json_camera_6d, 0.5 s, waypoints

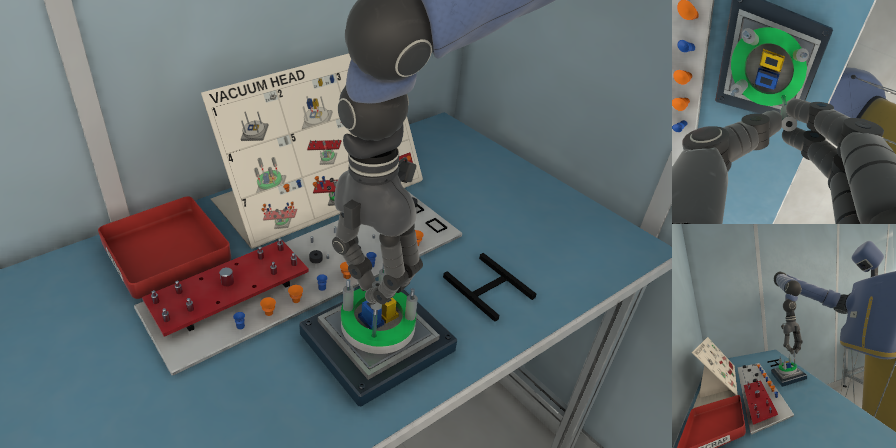R 53 80 822, 4 80 60, 75 37 -55, 0, tips 0 -12 176, 15 11 178, -15 9 177. Base. Camera 755, 0 -78 -63
{"arm": {"position": [0.053, 0.080, 0.822], "rotation": [0.663, -0.469, 0.583, 0.747, 0.371, -0.552], "gripper": 0.000, "thumb": [0.000, -0.012, 0.176], "index": [0.015, 0.011, 0.178], "middle": [-0.015, 0.009, 0.177]}, "base": [0.000, 0.000, 0.000]}

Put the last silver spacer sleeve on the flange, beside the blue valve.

{"arm": {"position": [0.052, 0.087, 0.827], "rotation": [0.663, -0.501, 0.557, 0.747, 0.386, -0.542], "gripper": 0.000, "thumb": [0.000, -0.008, 0.174], "index": [0.015, 0.007, 0.176], "middle": [-0.015, 0.007, 0.177]}, "base": [0.000, 0.000, 0.000]}
